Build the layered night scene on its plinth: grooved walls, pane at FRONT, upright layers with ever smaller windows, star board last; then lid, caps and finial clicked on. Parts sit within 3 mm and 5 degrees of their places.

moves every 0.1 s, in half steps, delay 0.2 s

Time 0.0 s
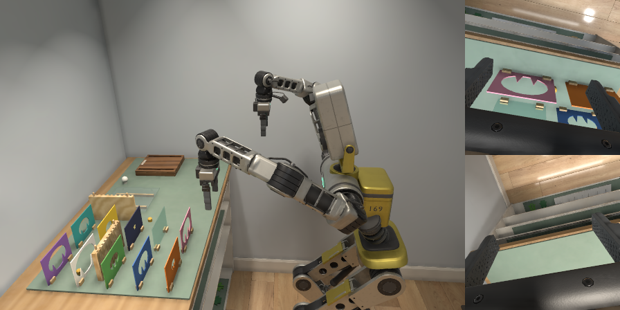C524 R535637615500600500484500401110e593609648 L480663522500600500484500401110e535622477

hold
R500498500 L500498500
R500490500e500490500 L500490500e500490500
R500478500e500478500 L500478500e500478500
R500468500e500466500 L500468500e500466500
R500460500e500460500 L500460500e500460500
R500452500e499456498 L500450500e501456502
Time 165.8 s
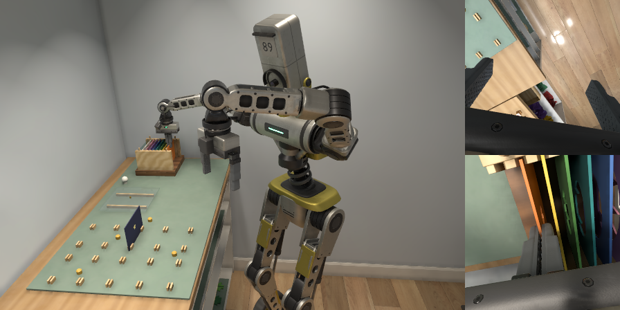C524 R419683690500600499401500514002e489615675 L491609455500600500560500420110e562568464

R500502500
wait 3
R500502500500500500510
R500502500500500500507
hold
hold
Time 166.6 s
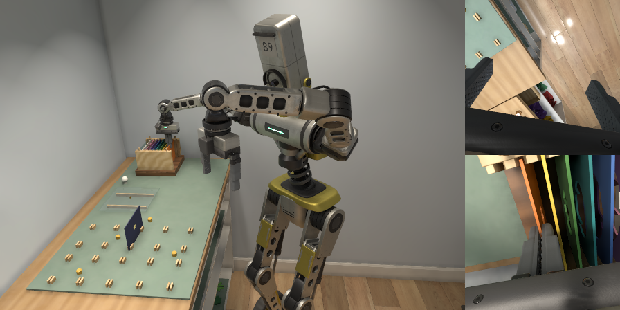C524 R419683690500600499401500514012e489615675 L492609455500600500560500420110e562568464

R500496500
R500484500
R499466498
R498442492
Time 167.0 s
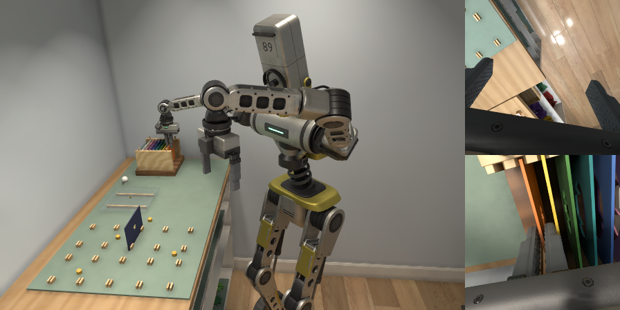C524 R419683690500600499401500514008e489615675 L491609455500600500560500420110e562568464

R498428484
R496442453
R493470419500500500518
R489492397e494502500
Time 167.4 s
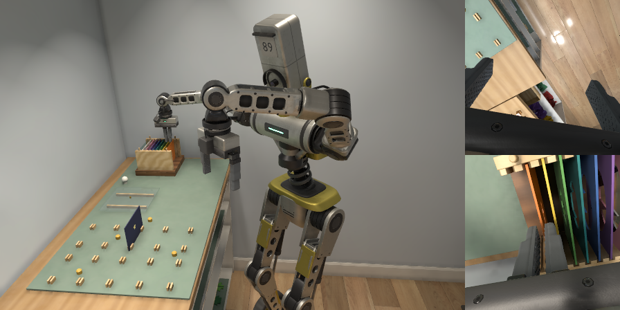C524 R419672688500600499401500514008e490614676 L491609455500600500560500420110e562568464

R490504391e484506494
R490508391e477504490
R490510393e472500489
R490510393e464500483
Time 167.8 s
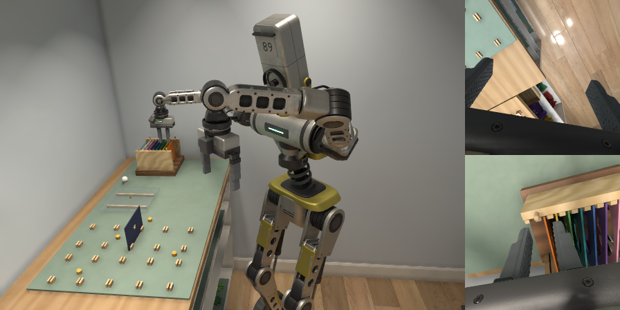C524 R417669665500600500401500514026e488614675 L491609455500600500560500420110e562568464

R490510393e459500480
R490510393e454502475
R490510393
R490510393
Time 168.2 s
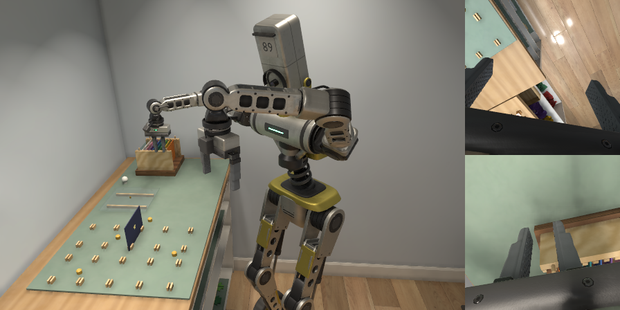C524 R415670645500600500401500514026e482614672 L491609455500600500560500420110e562568464

R490510393
R490510393
R488510393
R488510393
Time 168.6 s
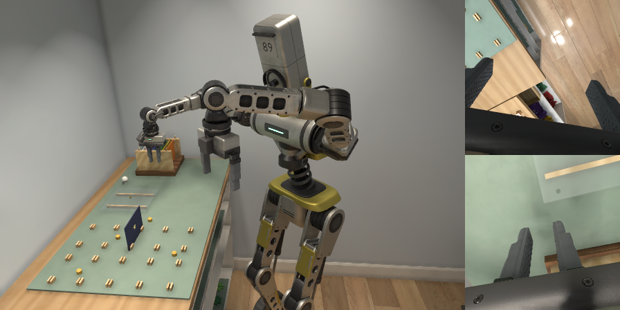C524 R413673622500600500401500514026e471614664 L491609455500600500560500420110e562568464

R488510393
R491510395500500500500e447500431
R491510395e452498428
R490508393
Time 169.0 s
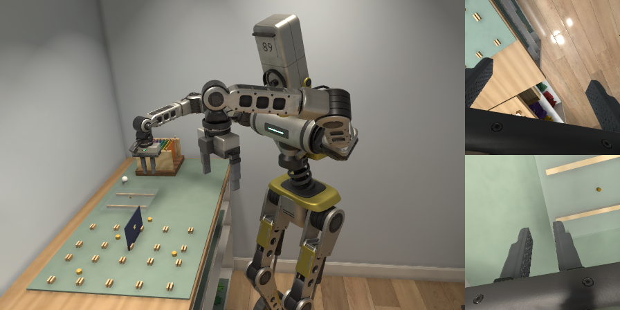C524 R410675599500600500401500514026e459615652 L491609455500600500560500420110e562568464

R490510393
R490510393
R488510393
R488510393
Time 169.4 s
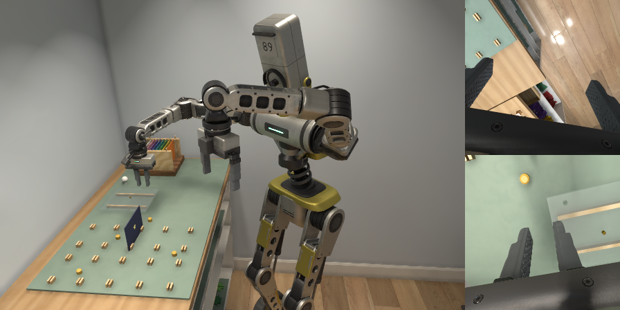C524 R408677576500600500401500514026e449616635 L491609455500600500560500420110e562567464

R491510395
R493508403
R492508415
R493506436
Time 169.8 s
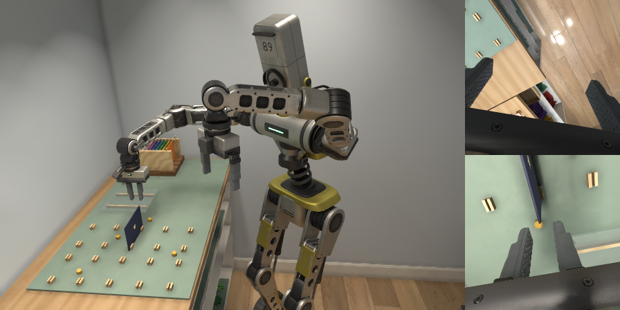C524 R406679553500600500401500514026e444618614 L491609455500600500560500420110e562567464

R494504456
R498502478
hold
R500500500
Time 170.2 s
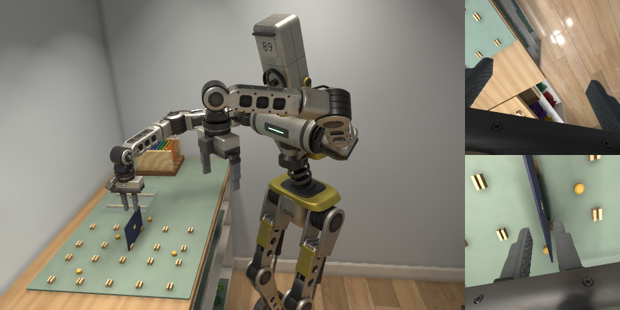C524 R405680538500600500401500514026e444619599 L491609455500600500560500420110e562567464

hold
hold
R500508500
R500520500500498500500
R500532500
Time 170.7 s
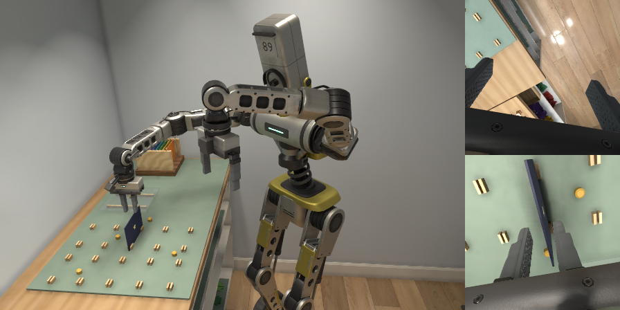C524 R405681537500600500401500514026e444619598 L491609455500600500560500420110e562567464

R500536500
R500532500
R501524502
R500514500
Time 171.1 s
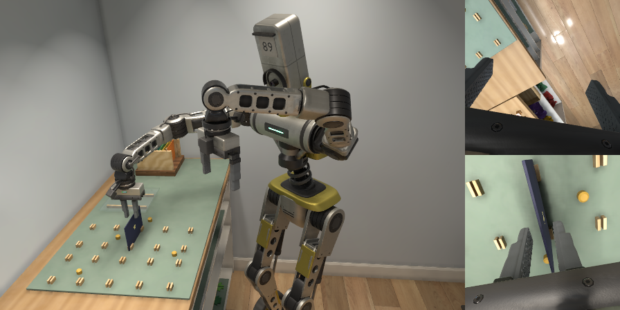C524 R405687537500600500401500513026e444622597 L491609455500600500560500420110e562567464

R500504500
hold
hold
R500500500502500499474
hold
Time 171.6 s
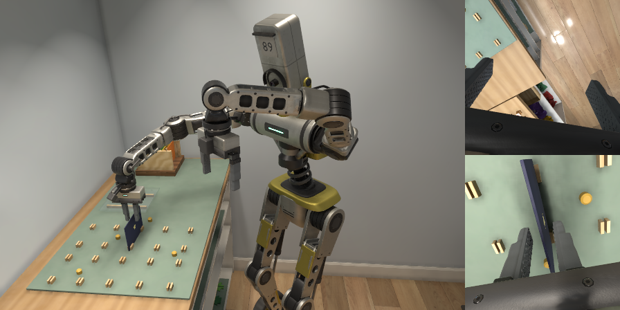C524 R405690537500600500401500513026e444623597 L491609455500600500560500420110e562567464

hold
hold
R500498500
R500484500
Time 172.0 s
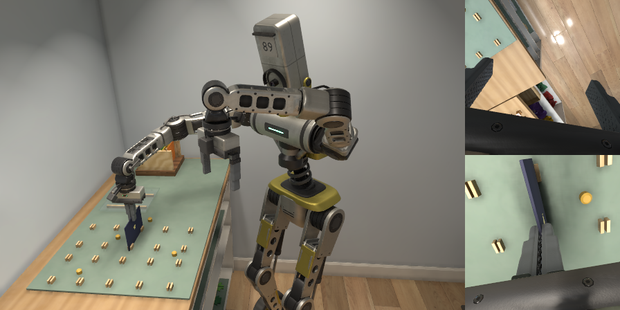C524 R405690537500600501401500513002e445623596 L491609455500600500560500420110e562567464

R500464500
R500438506
R502418516
R505416540
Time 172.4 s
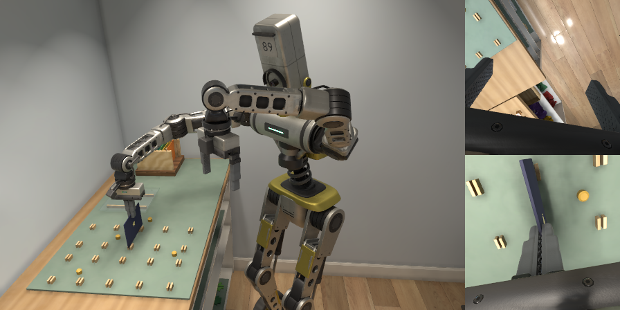C524 R405685538500600501401500513002e444622597 L491609455500600500560500420110e562567464

R508430568498500499500e496462580 Le498500501
R512448590
R512462600
R513472602
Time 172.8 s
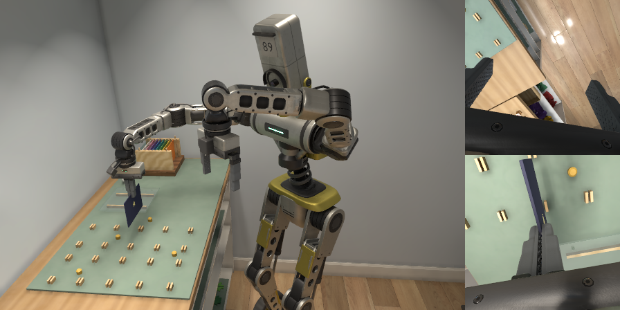C524 R406668548500600499401500513002e443614608 L491609455500600500560500420110e562568464

R513478604500500500500
R513480604
R514480606498500499500
R513482604
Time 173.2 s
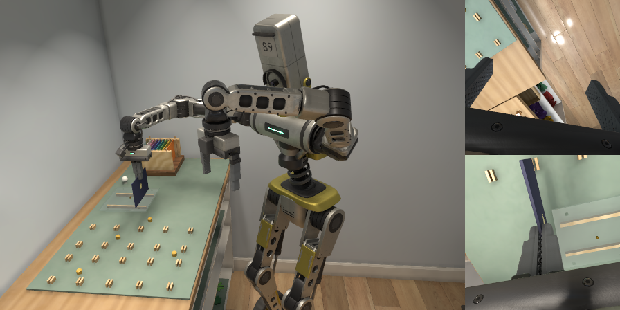C524 R409662570500600499401500513002e447611629 L491609455500600500560500420110e562568464

R513482604
R513480604500500500500
R511480605
R511480605498500501500
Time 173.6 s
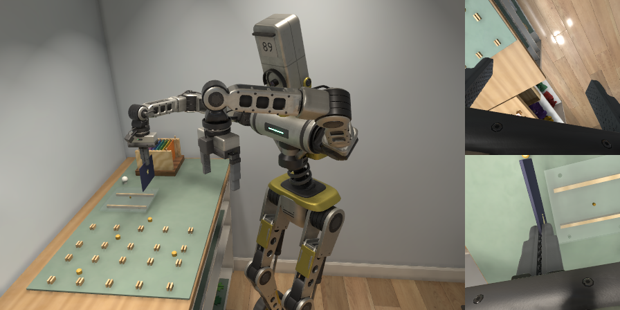C524 R412658593500600497401501513002e456612648 L491609455500600500560500420110e562568464

R513482604
R513482604
R513480604500502500500
R511480605
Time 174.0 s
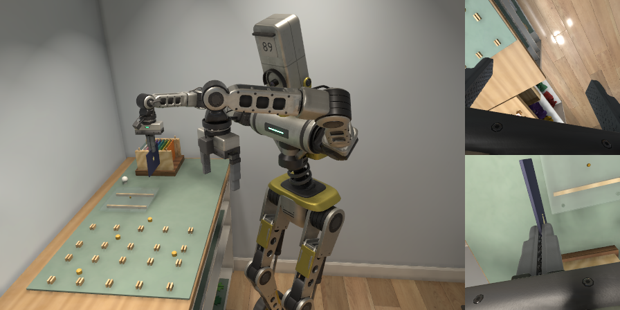C524 R414654615500600496401500513002e468613662 L491609455500600500560500420110e562568464

R511480605
R513480604498500501500e544512525
R513480604e541516520
R513482604e534508518
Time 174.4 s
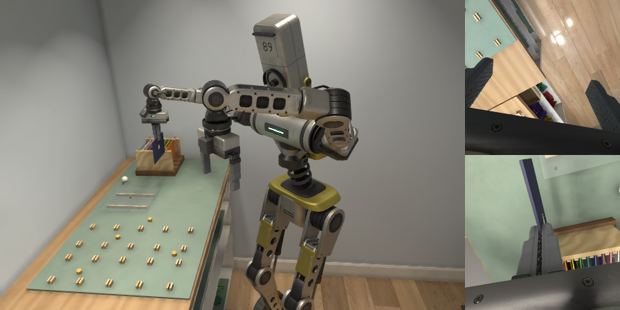C524 R417650638500600495401500514002e479614670 L491609455500600500560500420110e562568464

R513482604e531490516
R513482604500500500500e531476515 Le502496499
R513482604e528468511 Le501498502
R513490604500500500500e525464508
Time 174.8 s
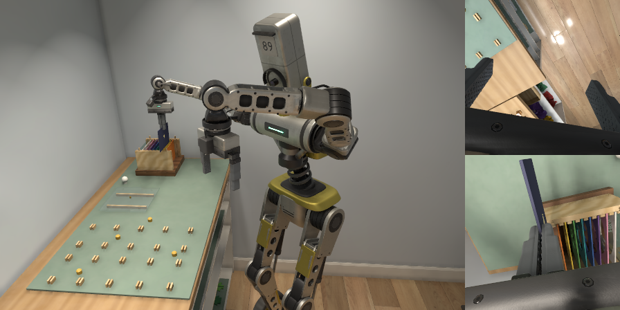C524 R420646661499600494401500514002e487615674 L491609455500600500560500420110e562567464

R513498602e520462505
R509516587500500500500e511468501
R508532568
R505540542
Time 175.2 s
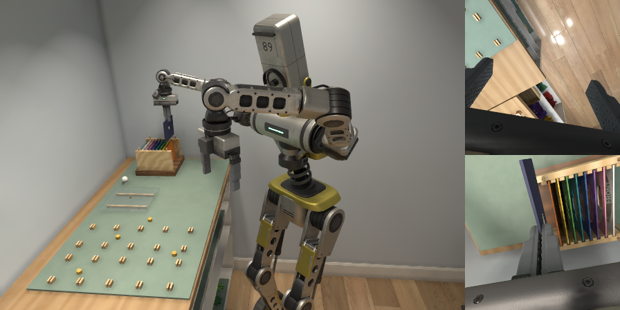C524 R423644683500600493401500514002e492608676 L491609455500600500560500420110e562567464

R500534516
R501522502
R500508500
hold
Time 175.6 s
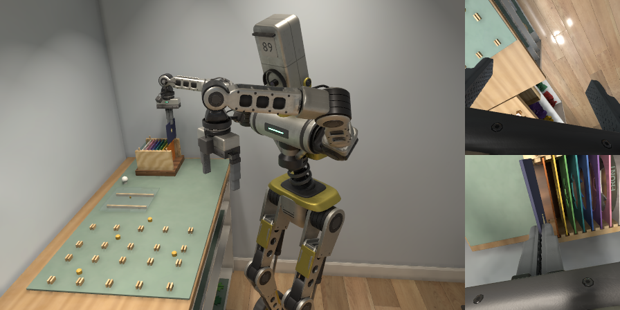C524 R424652690500600493401501514002e493606676 L491609455500600500560500420110e562567464

hold
R499510498498500501500
R501520496
R501522498
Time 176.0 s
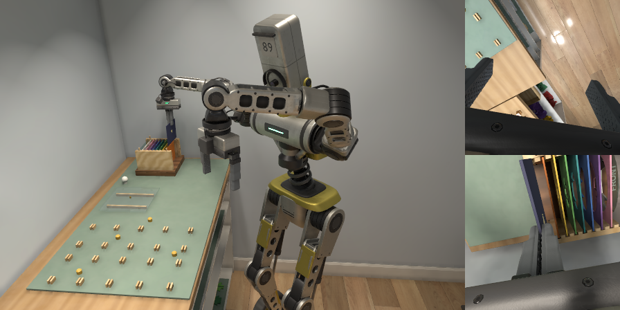C524 R424653690499600493401500514002e493606676 L491609455500600500560500420110e562567464

R500516500
R499510502
R499508504
R501512502502500499500
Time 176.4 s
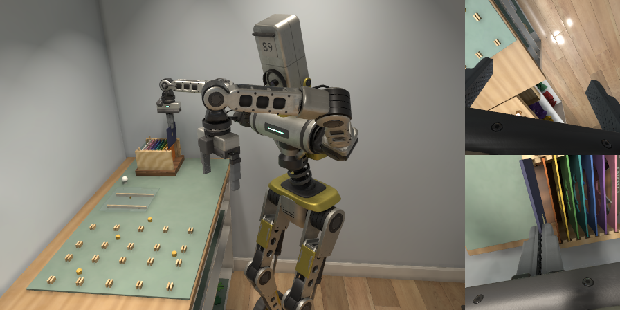C524 R424657690499600492401500514002e494607677 L491609455500600500560500420110e562567464

R501520498504500499500
R501538496506500500500
R498554494508500500500
R498568492508500498500
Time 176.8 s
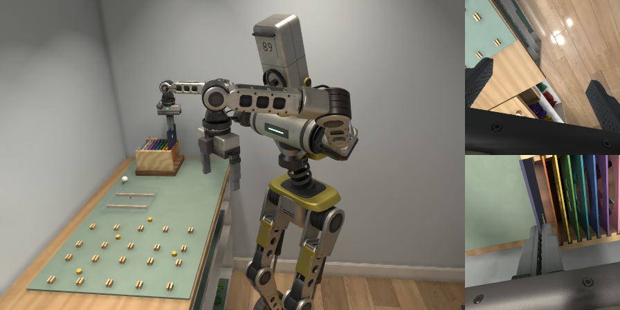C524 R424660690499600494401500514002e494607677 L491609455500600500560500420110e562567464

R498576494506500498500
R499570496e496514499
R502558499
R500540500
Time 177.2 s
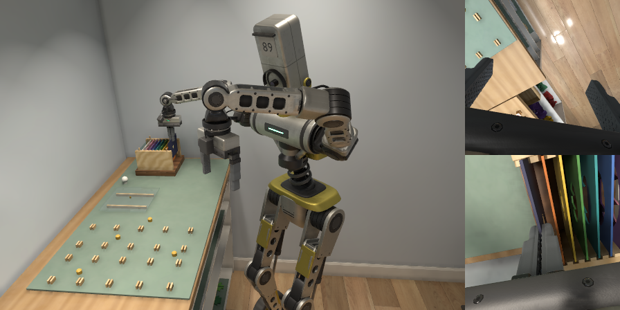C524 R423675689500600499401501514002e493608677 L491609455500600500560500420110e562567464

R500526500
hold
R500504500
hold
